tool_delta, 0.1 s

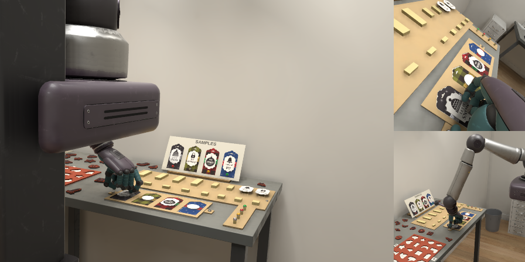R -200 343 1012, -3 100 8, 94 5 -33, 26, tips 16 18 107, 16 75 108, 6 44 74, -10 40 66, -22 39 59. Base. Camera 348, 1 15 99, 100 -6 0

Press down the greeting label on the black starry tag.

R500487505504492500499t500500500i500500500m500500500r500500500l500500500 B500500500
